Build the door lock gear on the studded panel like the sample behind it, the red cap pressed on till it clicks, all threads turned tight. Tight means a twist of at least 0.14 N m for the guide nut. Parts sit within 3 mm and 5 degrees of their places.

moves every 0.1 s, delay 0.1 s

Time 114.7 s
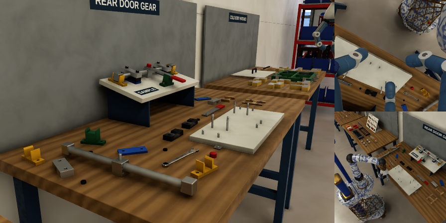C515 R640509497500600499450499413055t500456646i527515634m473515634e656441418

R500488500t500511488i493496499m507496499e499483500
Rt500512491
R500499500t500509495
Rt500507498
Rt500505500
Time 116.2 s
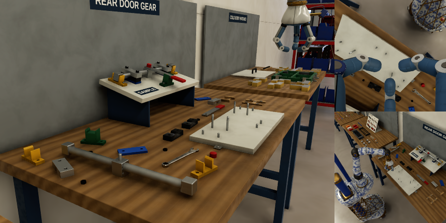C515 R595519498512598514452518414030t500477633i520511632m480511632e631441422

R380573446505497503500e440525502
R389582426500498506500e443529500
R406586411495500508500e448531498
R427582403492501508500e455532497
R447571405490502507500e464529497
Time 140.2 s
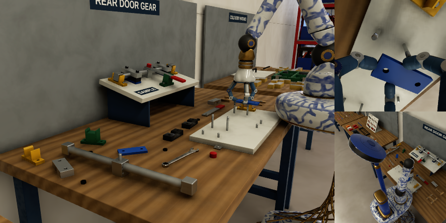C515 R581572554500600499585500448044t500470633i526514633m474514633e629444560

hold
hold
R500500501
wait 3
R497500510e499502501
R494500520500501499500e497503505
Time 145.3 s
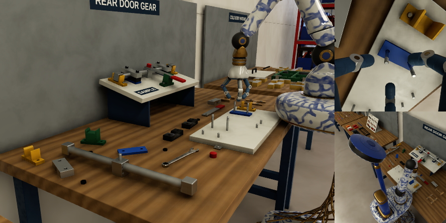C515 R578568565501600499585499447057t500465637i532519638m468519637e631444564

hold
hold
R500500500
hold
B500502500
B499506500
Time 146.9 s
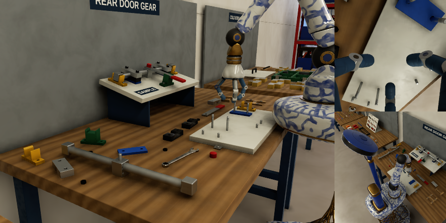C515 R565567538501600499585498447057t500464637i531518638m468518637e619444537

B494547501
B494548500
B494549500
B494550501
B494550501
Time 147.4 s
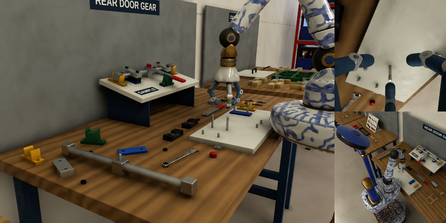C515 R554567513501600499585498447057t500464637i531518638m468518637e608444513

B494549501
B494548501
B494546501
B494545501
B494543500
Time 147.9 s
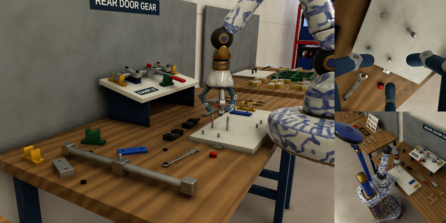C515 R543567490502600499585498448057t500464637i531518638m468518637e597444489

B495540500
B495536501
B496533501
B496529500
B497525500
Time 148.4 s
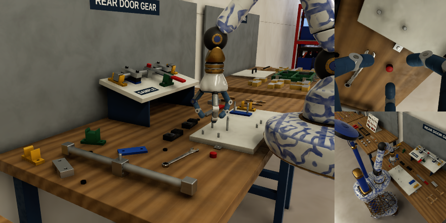C515 R535567472502600499585498448057t500464637i531518638m468518637e589444471

B497521501
B498517501
B499512500
B499507500
B500504500
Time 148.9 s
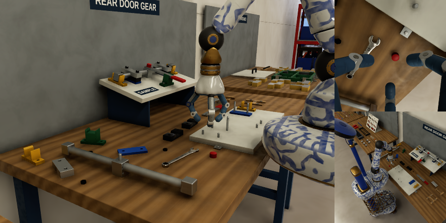C515 R532567464502600499585498448057t500464637i531518638m468518637e585444464

B503509500
B508521500
B512534500
B516545500
B519552500
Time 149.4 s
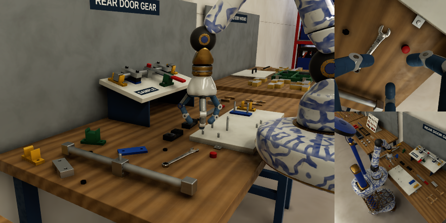C515 R519566453501600499585498448057t500464637i531518638m468518637e575444455

B520555500
B520555500
B519552500
B517546500
B513536500
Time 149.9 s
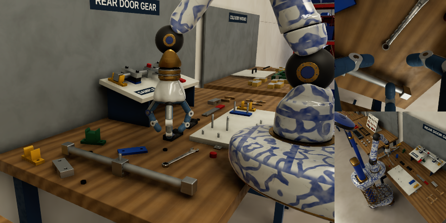C515 R497567436502600499585498448057t500464637i531518638m468518637e551444436

B508524500
B503511500
hold
hold
hold
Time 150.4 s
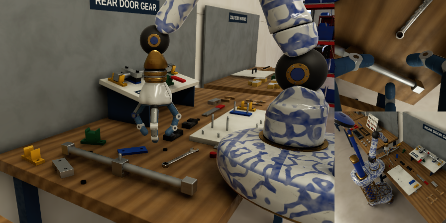C515 R493567432502600499585498448057t500464637i531518638m468518637e546444432

hold
hold
hold
R504502514500506500500
R509504530500512500500
R513505542500516500500
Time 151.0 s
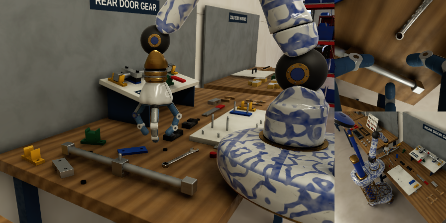C515 R493567436501600499582498443057t500464637i531518638m468518637e547444434

R515506548501519500500
R515507549501520500500
R515507550501520500500
R515507550501520500500
R515506550501520500500
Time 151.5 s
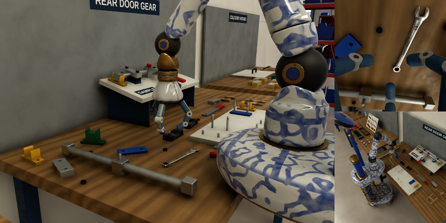C515 R502571462501600499557498418056t500464637i531518638m468518637e548446443

R515506550501520500500
R516507550501520500500
R516507550501520500500
R515506550501520500500
R515506550501520500500
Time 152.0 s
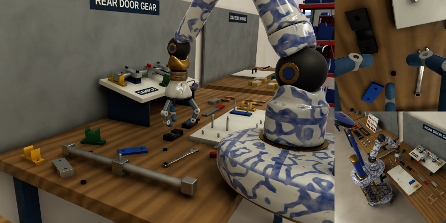C515 R510574489500600499523499403056t500464637i531518638m468518637e549451455

R515507550501520500500e496514521
R516507550501520500500
R515507549501520500500
R515506549501520500500
R515506550501520500500
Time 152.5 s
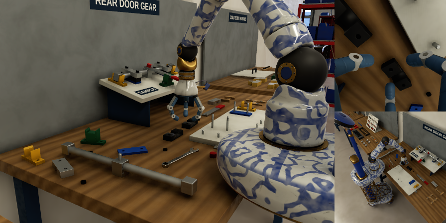C515 R519578515500600499485499401056t500464637i531518638m468518637e548459468

R515507548501519500500
R514507545501518500500
R510504534501514500500
R507502522501509500500
R503501510
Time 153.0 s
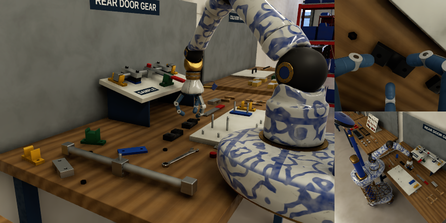C515 R525581538500600499455499411056t500464637i531518638m468518637e549469478

hold
R500500500
hold
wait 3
R500499499
hold
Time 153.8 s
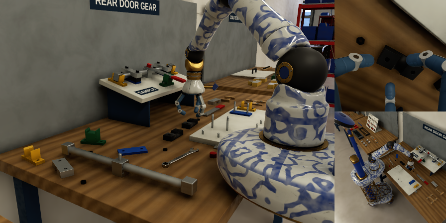C515 R526581539500600500454500411056t500464637i531518638m468518637e549470478

hold
hold
R500507501500501500500t500501500m502499500
R499514501t500502500i496498498m505497498
R499517501t500500499i499499498m502499498
R500517500t500500499i499499500m501499500
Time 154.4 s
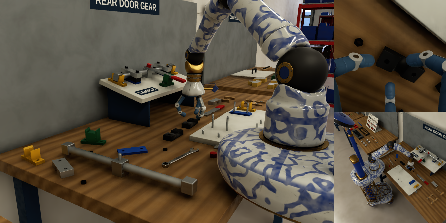C515 R526585539500600500453500412052t500466637i529517637m471517636e548472480

R500515499t500503499i496498499m503498499
R500513499t500500499i501501499m499501499
R500507500m498501499
R500502500
hold
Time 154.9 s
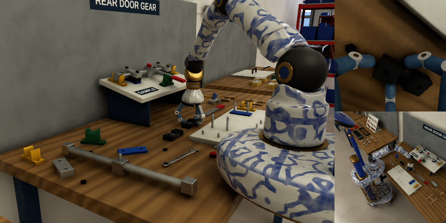C515 R526591539500600500453500412052t500466636i529517635m471517635e547475482

hold
R500500500t500502498i497498497m503498497
Rt500505497i495497497m505497497
R500501500
Rt500503499i496498500m504498500
R500500500i496498500m504498500
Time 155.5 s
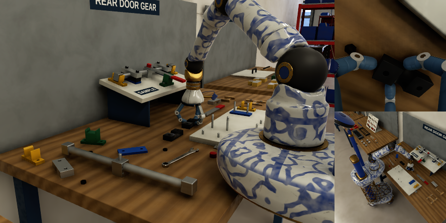C515 R526592539500600500453500412043t500470633i525515633m475514632e547475482

Rt500501500i498499500m504498500
Rt500502500i501500500m500501500
Rt500505500
Rt500501499i498500499m502499499
Rt500502498i494497497m506496497
Rt500504497i490495495m510494495
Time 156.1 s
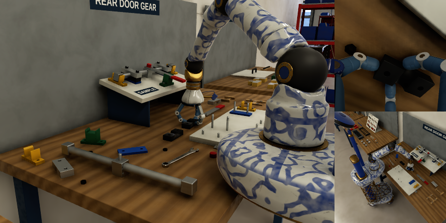C515 R526592539500600500453500412041t500473632i525514633m476514633e547475482

Rt500506497i490494495m510494495
Rt500506498i490495495m510496495
hold
Rm511496495
R500501500i489497495
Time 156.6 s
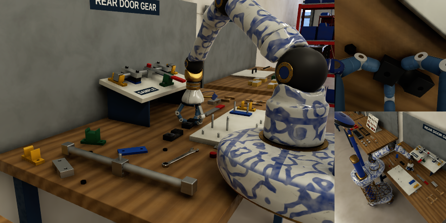C515 R526592539500600500453500412037t500475631i525512632m476512632e547475482

Rt500504498
hold
hold
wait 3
R500493500
R500484500m511497495
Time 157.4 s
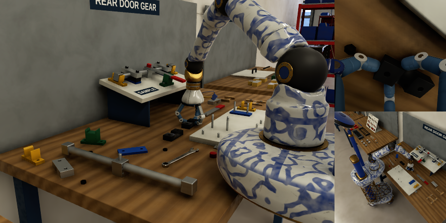C515 R526591539500600500453500412037t500475631i525513632m476512632e548475482

R502470501500501500500e502484489
R505461502500504500500e504480486
R517464509500514500500e509484490
R529474515500523500500e511491497
R536485520500528501500e511498503
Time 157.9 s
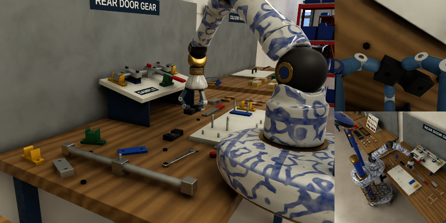C515 R533575542500600500437500422037t500475631i525513632m476512632e551467477

R537492520500530500500e510503507
R537495520499530500500t500503499i488497495m512497494e510506509
R537496520500530500500
R537496519500530500500
R537496519500530500500
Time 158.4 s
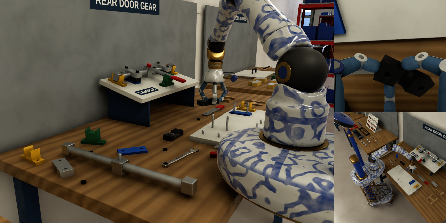C515 R553572553500600500405500468037t500475631i525513633m476513632e557470482

R537496520500530500500
R537496520500529500500
R537495520500529500500
R537496519500530500500
R536498519500529500500t500502500i487497494
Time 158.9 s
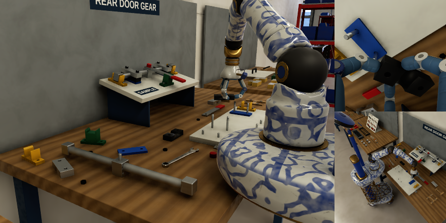C515 R573569563500600500403500524037t500475631i525513633m476513632e564477488

R534499518500527500500
R525503513501520500500m512498494
R514507508501511500500
R506505503500505500500i488498494
hold
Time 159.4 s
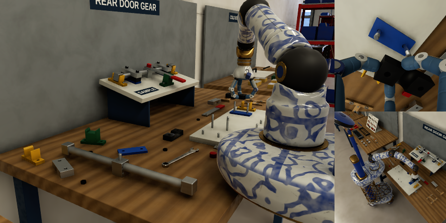C515 R584571569500600500415500553037t500475632i525513633m476513632e569484493

R500500500
hold
R500500499
R503499490
R506499481
R507500476
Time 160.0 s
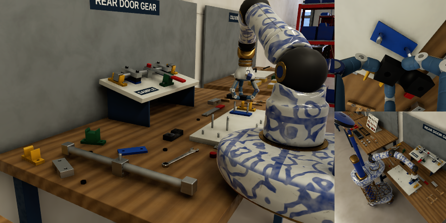C515 R585571565500600500415500553037t500475632i525513633m476513633e569480491

R507501476
R505503483500500500500
R503505491
R501507497
R500506499
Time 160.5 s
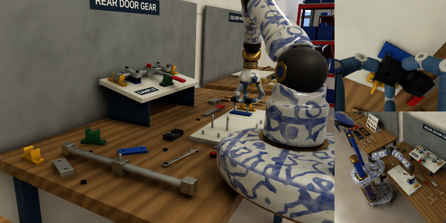C515 R587574558499600500415499553037t500475632i525513633m476513633e568474488

R500504500
R500501500
Rt500501499m513498494
hold
R500501500i487498494
R500509500
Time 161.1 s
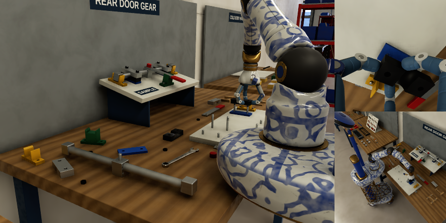C515 R587575558499600500415500553038t500475631i525513633m476513633e568475488

R500516500t500501500e496509505
R500519500
R500517500
R501513500
R500509499
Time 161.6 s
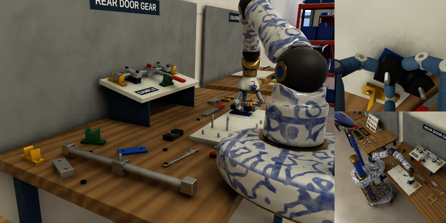C515 R587583558499600500415500553038t500475632i525513633m476513633e568480491

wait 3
Rt500501500i493499497m507499497
Rt500499500i499500500m501500500
Ri501500500m499500500
Rt500498500i502501500m498501500
Rt500498500i502501500
Rt500497500i503502500m498502500
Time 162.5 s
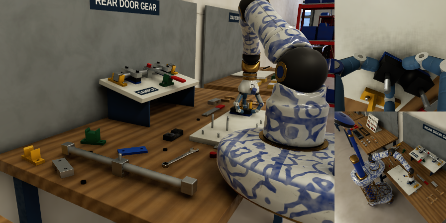C515 R587585558499600500415499553042t500473632i526514633m474514633e568480491

Rt500495501i503502501m497503501
Rt500496502i502502501
hold
Rt500499501
Rt500499500
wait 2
R500499500
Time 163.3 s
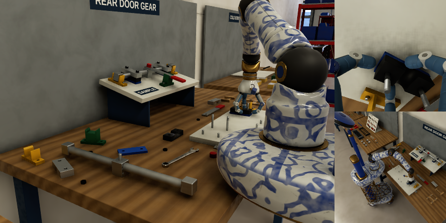C515 R587585558499600500415499553050t500467634i529516634m471516634e568480491

R499490500
R498475499
R489467492
R474470483500501501500
R461480475
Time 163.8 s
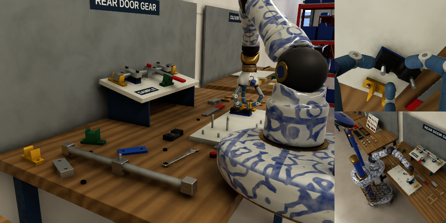C515 R582573554499600501415499553050t500467634i529516634m471516634e565471485

R455491471500500501500
R453498470500500502500
R453500470
R453500470499501502500
R453500470
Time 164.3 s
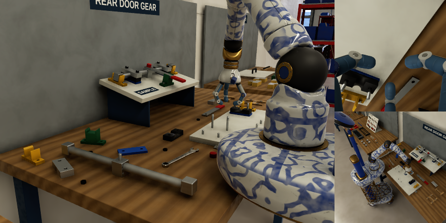C515 R557571539496600501416496554050t500467634i529516634m471516634e554461472

R453500470500500502500
R453501469e481491478
R453501469499500502500e481493479
R452500470
R453500470500500502500
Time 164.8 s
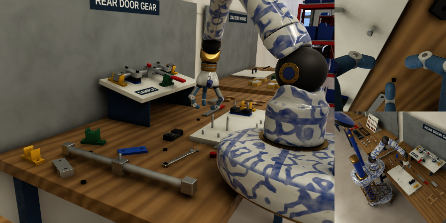C515 R531571522494600501416494554050t500467634i529516634m471516634e544456461

R453500470500500502500
R453500470500501502500
R453501470
R453500470500500502500
R453500470
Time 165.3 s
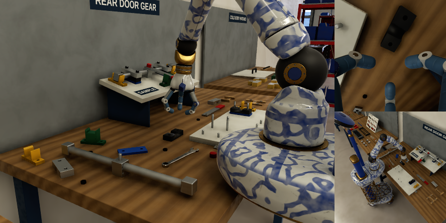C515 R506572506492600502417492555050t500467634i529516634m471516634e536455450

R453500470500500502500
R453501470500500502500
R453501470499500503500
R453500470e482507482
R453500470500500502500
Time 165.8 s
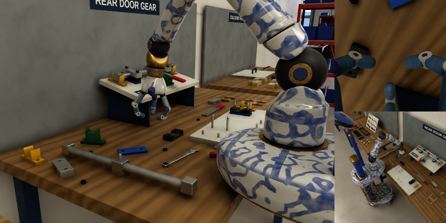C515 R480572491489599502417490555050t500467634i529516634m471516634e526457441

R453500469
R453500469500500502500
R453500470500501503500
R453501470
R453501470500500502500
